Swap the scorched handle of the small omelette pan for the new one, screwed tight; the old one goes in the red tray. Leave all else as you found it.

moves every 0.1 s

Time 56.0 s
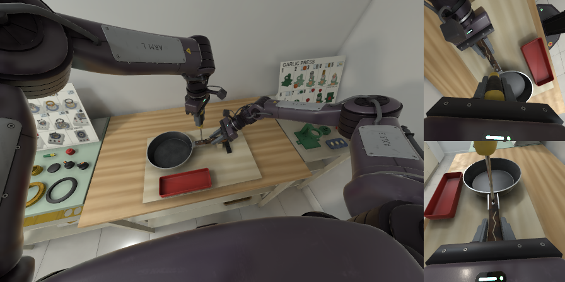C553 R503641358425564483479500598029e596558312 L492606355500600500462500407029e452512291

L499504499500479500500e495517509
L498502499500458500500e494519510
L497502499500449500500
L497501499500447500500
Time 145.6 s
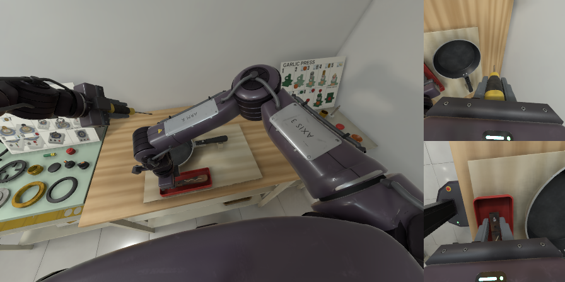C553 R463647305500600500478500598024e529544316 L429582346529571565485437576029e377532233

R501510499
hold
R501500499
R501499499501500500476
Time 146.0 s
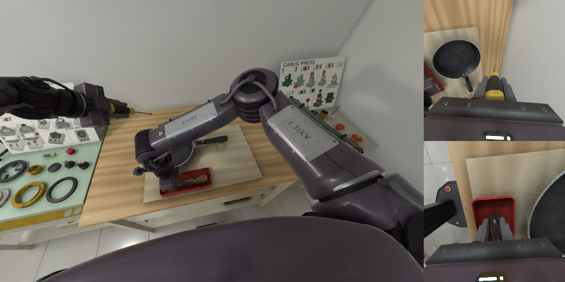C553 R463649305500600500478500598024e528546316 L429582346529571565485437576029e377532233

hold
hold
hold
hold
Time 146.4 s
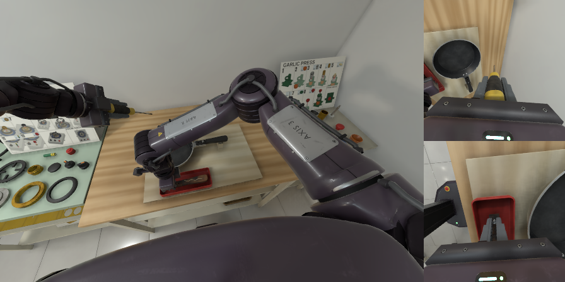C553 R463649305500600501478500598008e528546316 L429582346529571565485437576029e377532233

hold
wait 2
R501487499
R502473500
R505467505
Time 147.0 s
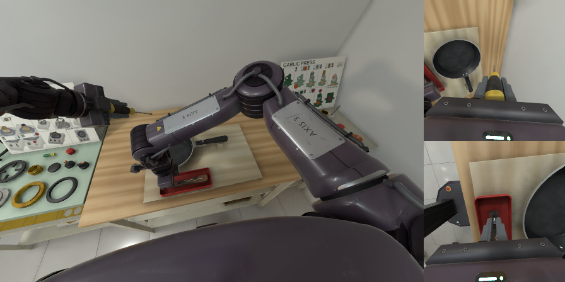C553 R463643305500600501478499598008e530542316 L429582346529571565485437576029e377532233

R508468512
R515477526
R522487540499500500500
R526493548
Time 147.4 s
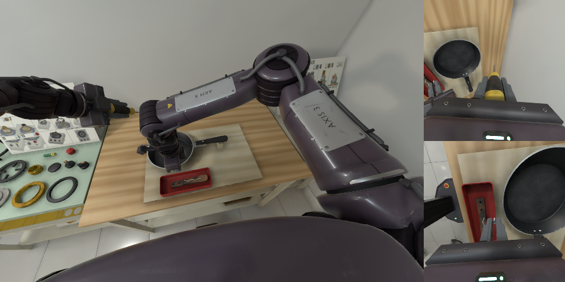C553 R469633317500600500478500598008e538536319 L429582346529571565485437576029e377532234

R527495548
R526496547
R526497547501500500500
R525499547
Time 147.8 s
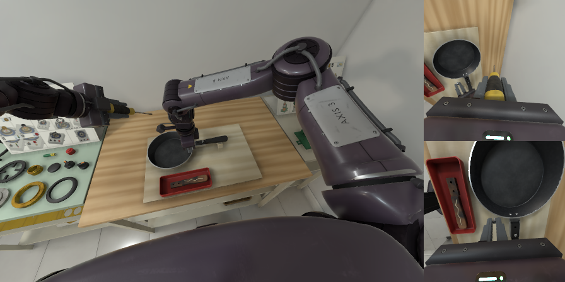C553 R481632341500600500478500598008e547534320 L429582346529571565485437576029e376532233

R525500545
R520503534
R513505522
R506503509
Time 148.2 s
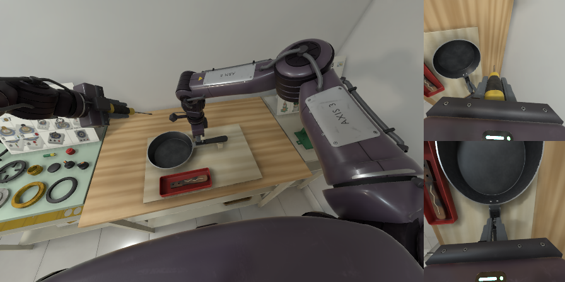C553 R488633354500600500478500598008e549535321 L429582346529571565485437576029e376532233

R502500501
hold
hold
R500504499
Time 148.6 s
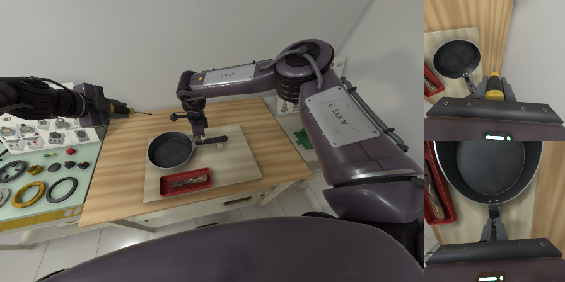C553 R488633354500600500478500598008e550535321 L429582346529571565485437576029e376532233

R498508498
R499508498
R500504499
R501503499
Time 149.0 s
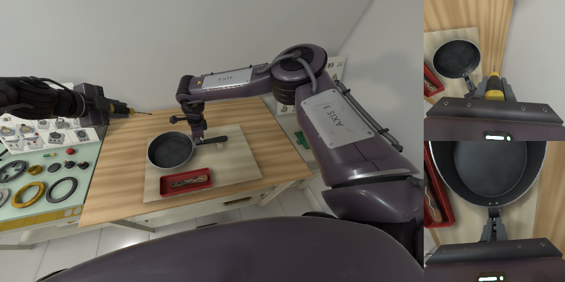C553 R487637354500600500478500598008e548537321 L429582346529571565485437576029e376532233

R501503499
hold
hold
hold
R501501498
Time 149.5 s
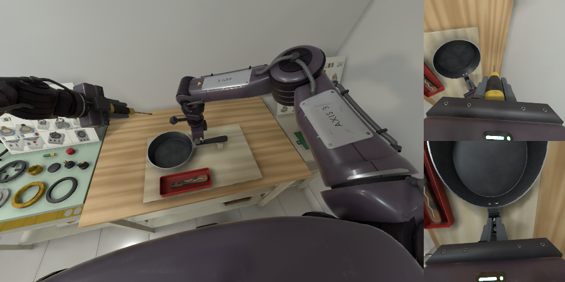C553 R487638354500600500478500598008e548538321 L429582346529571565485437576029e376532233

R502503498
R502505499
R501504500500501500512
hold
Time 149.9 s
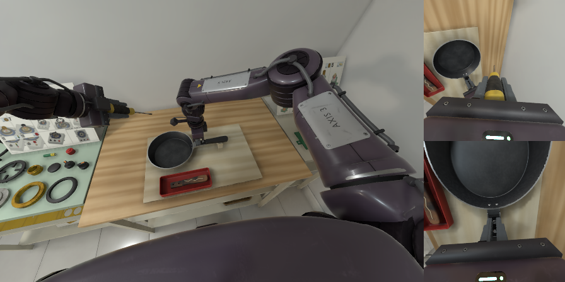C553 R487640354500600500479500598008e547539321 L429582346529571565485437576029e376532233

hold
hold
hold
hold
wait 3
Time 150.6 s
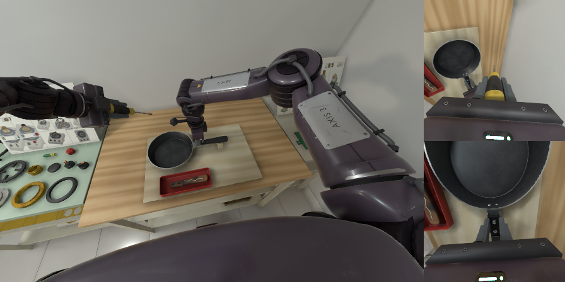C553 R487640354500600500479500598020e547539321 L429582346529571565485437576029e376532233

R503489499500500502530 L512501502496499502500
R506480499499500505500 L524503505492499503500
R512483502498500510500 L536505508488499505500
R517491503496500514500 L543508510485499506500
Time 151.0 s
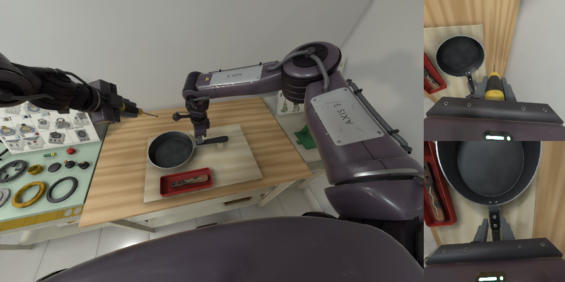C553 R490634355492600499479500598034e557536322 L438584348525579557486445582029e382523246

R518494503496500517500 L546510511484499507500e542467559
R517496502496500517500 L544511510484498507500e548473555
R516496501497500517500 L543512509485498506500e552482553
R516497501497500517500 L543514508485499506500e557490551
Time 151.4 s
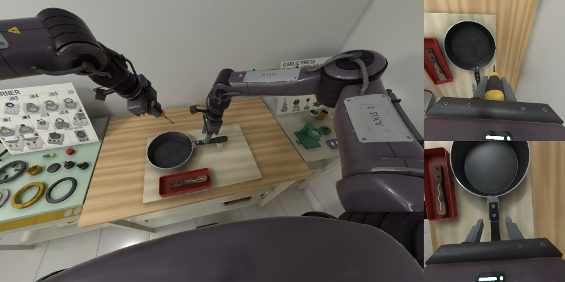C553 R496632356468594493479500598050e577539320 L457589353515592536489466593029e401511269

R517497502496500517500 L543516509485499507500e563497548
R517498502496499517500 L543518509485498507500e568505543
R517498503497500517500 L542519509485498507500e572511537
R517499503496500517500 L538519508486499506500e574517531
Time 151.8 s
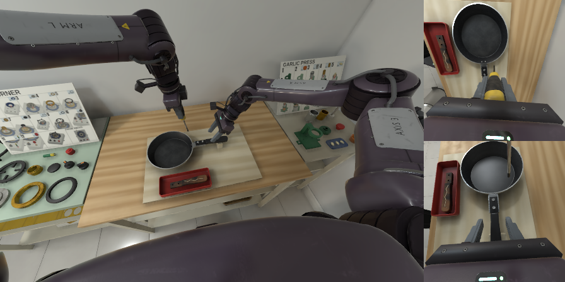C553 R503631357445582488479500598050e593545314 L475597358505599512489488599029e429512288

R517500502496500517500 L530515506490499505500
R515500502497500516500 L520509503494499503500
R511499501498500512500 L509504500497499501500
R507499500498500508500 L501500499
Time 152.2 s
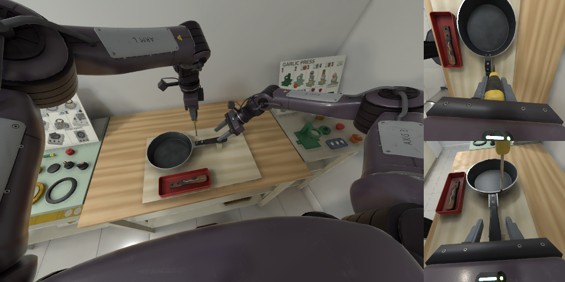C553 R509632359429568485479500598050e600552309 L485602360499600501488499599029e448518293

R503499499499500504500
hold
hold
hold
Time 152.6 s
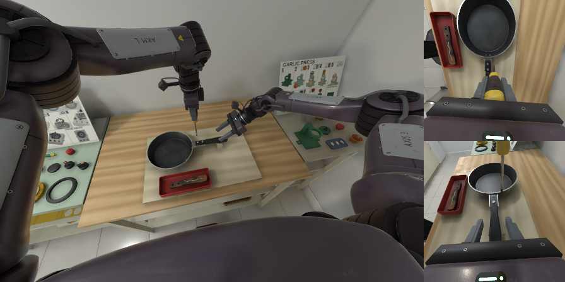C553 R511632359425564484479500598050e602553309 L485602360500600501487499599029e449518293

hold
hold
R498499498
R497499498
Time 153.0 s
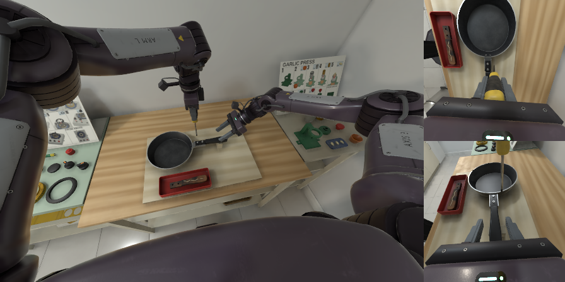C553 R511632359425564484479500598050e602553308 L485602360499600501487499599029e448518293

hold
hold
hold
R496507497500501500500 L499499498500484500500
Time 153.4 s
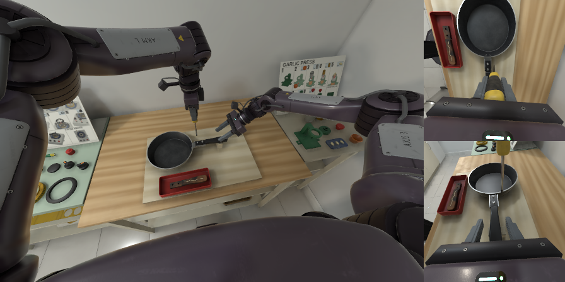C553 R511632359425564484479500598050e602553309 L485602360499600501484499599029e448518293

R491515496 L499499498500467500500
R487516496500501500500 L499500498500462500500e505507503
R486512496 L498500498499462500500
R489508496 L499499497500462500500e506503501
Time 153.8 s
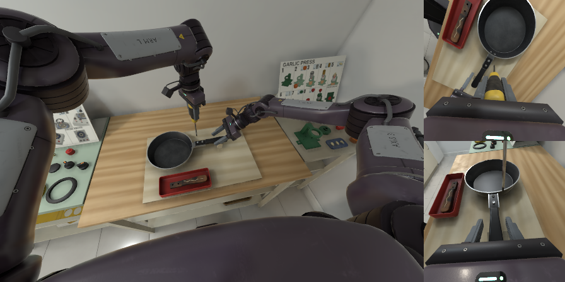C553 R505639357425564484480500598050e599556310 L485602360499600499433500574029e449520294

R493506498 L499499497500461500500e505500500
R494504498 L499498497500461500500e505502501
R494504497 L500499498500461500500e505503501
L499500498500461500500
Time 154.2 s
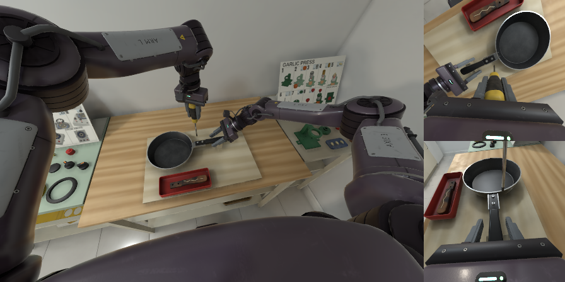C553 R503641357425564484480500598050e597558311 L485602360499600499405499531029e449520294

L499499498501464500500e504502501
L499500497500478500500
L499498497500493500500
L499499498
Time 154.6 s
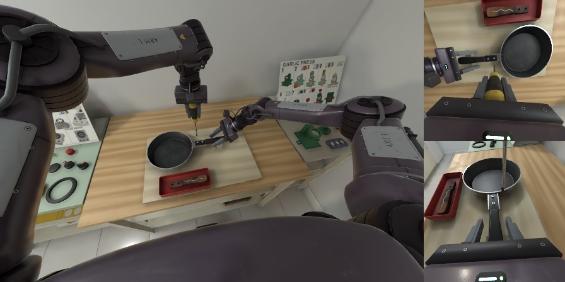C553 R503641357425564484480500598050e597558311 L485602360499600499400499497029e449520294

R499499499500500500460
R499499499500500500460
R499499498500500500460
hold
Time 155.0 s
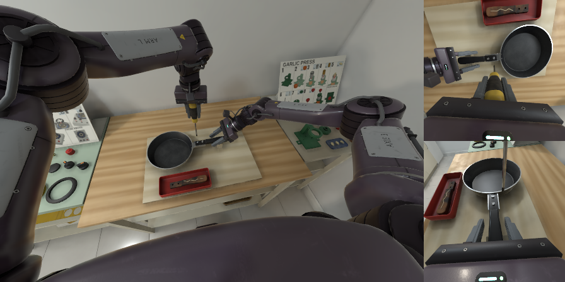C553 R503641357425564484480500598039e597558311 L485602360499600499400499497029e449520294

R500499499500500500460
R500499499501500500468
hold
hold
hold
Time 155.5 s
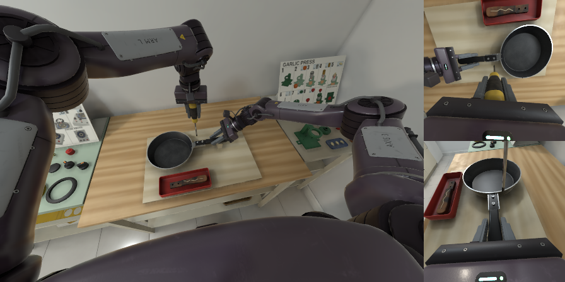C553 R503641357425564485480500598028e597558311 L485602360499600499400499497029e449520294

hold
hold
L500501489500499500500
L500503480501499500500
L500504481
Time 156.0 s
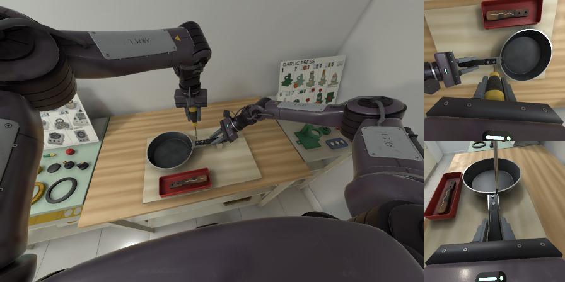C553 R503641357425564485480500598028e597558311 L485603355499600500400499496029e445519294

L500506486
L501507492
L500507497500503500500
L499504499500522500500e506497499
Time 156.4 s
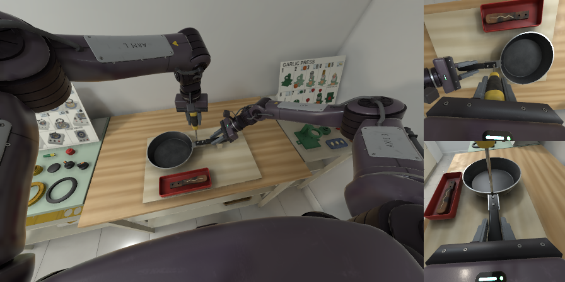C553 R503641357425564485480500598028e597558311 L486606353499600500400499498029e442520294

L498503498500542500500e507491497
L498502498500550501500
L498502498500552501500
L498502498500553500500e510490495
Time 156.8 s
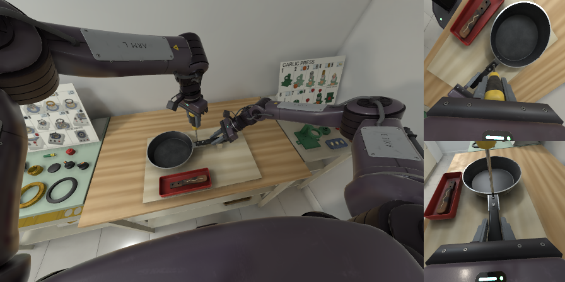C553 R503641357425564485480500598028e597558311 L486606354500600501428499570029e443515292

L498502498500553500500
L499502498500552501500e509495498
L499502498500552501500e506502502
L499502498499553501500e503504502
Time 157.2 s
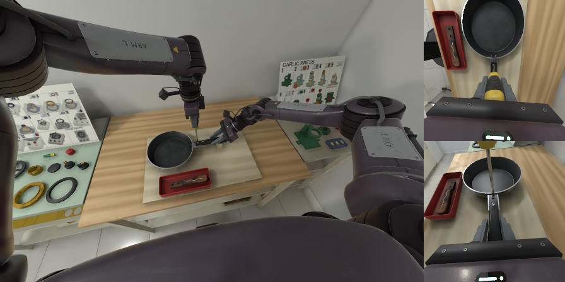C553 R503641357425564485480499598028e597558311 L486606354500600502489498599029e445511290

L498502498499553500500
L498503497499553500500e503503502
L499502497500553501500e502506503
L499502497499552501500e504506503
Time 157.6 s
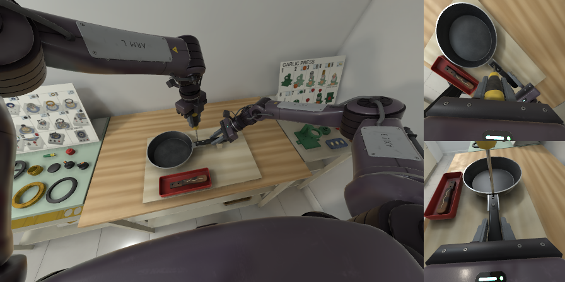C553 R503641357425564485480500598028e597558311 L486606354501600502564498577029e445511290

L498502498499552501500e505504502
L499501498500552500500e503503502
L499501498500553500500e503502501
L499501498500553500500e504503502
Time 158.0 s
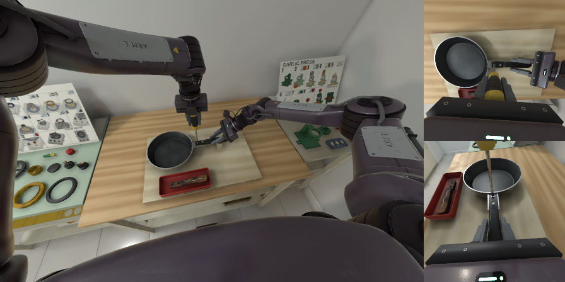C553 R503641357425564485480500598028e597558311 L486606354501600500600499509029e446511290

L499501498500552500500e504503502
L499501498499552500500e504504502
L499501497499553500500e504505503
L499501497500552500500e504504503
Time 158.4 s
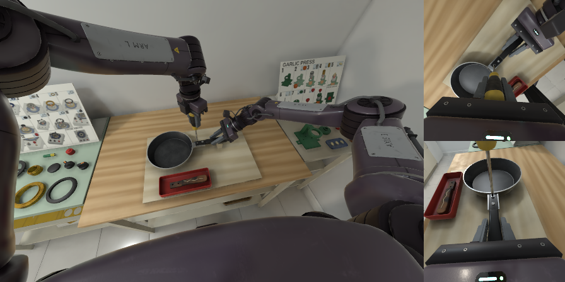C553 R503641357425564485480500598028e597558311 L486606354501600500576499435029e446511290

L499501497500552500500e504503502
L499501497499552500500e505504502
L499501497499552500500e506503502
L498501497499552501500e505503502
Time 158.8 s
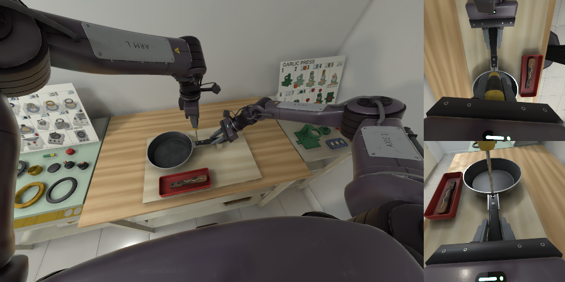C553 R503641357425564485480500598028e597558311 L486606354500600500508500400029e446511290

L498501497499549501500e505504502
L498501497499530500500
L498501498499510500500
hold
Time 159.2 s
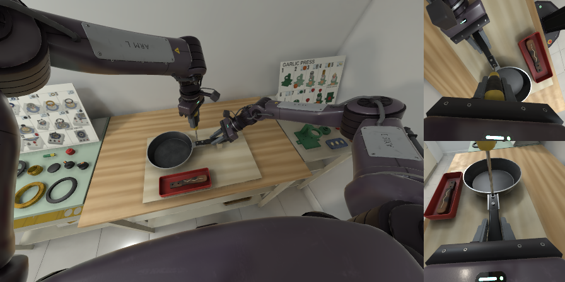C553 R503641357425564485480500598028e597558311 L486606354500600500462500408029e446511290

hold
L498497497
L498494497500496500500
L498494497500478500500
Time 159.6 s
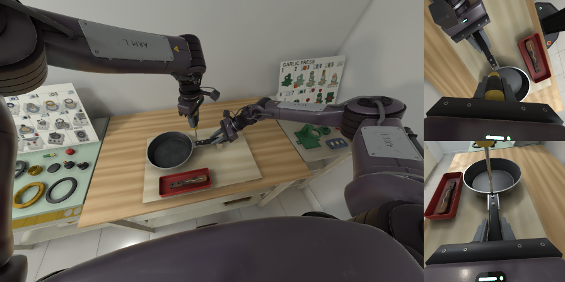C553 R503641357425564485480500598028e597558311 L486605353500600499468500405029e446510290

L499497498500459500500
L499499499500450500500
L499499500500448500500
L499500499500448500500
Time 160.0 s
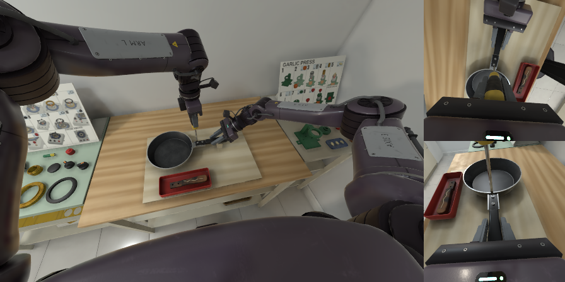C553 R503641357425564485480500598028e597558311 L486605353501600500542499409029e443515292

L499499499500448500500
L499499498500449500500e500509504
L499499498500449500500e503503502
L499499498500448500500e503503502
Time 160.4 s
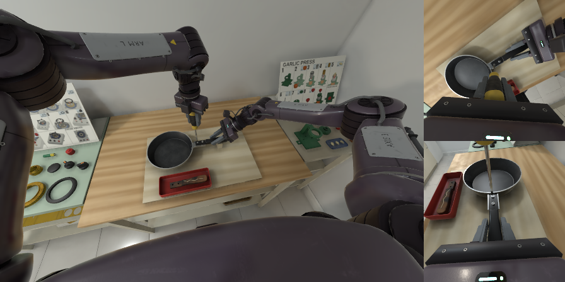C553 R503641357425564485480500598028e597558311 L486605353501600500590499456029e441518293

L499499499500448500500e503502501
L499500498500448500500e504501501
L499499498500449500500e503502501
L499499498500448500500e503502501
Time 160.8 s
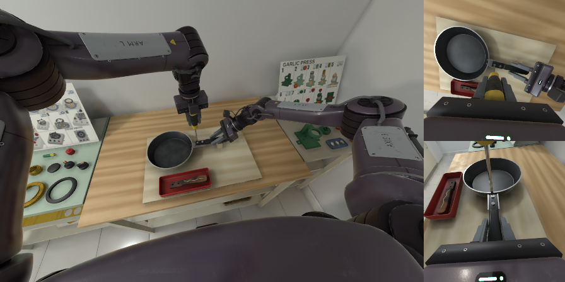C553 R503641357425564485480500598028e597558311 L486605353501600500591499542029e441518293

L499499498500448500500e504502502
L499499499500448500500e504502502
L499499498500448500500e504502501
L499500498500448500500e504502501
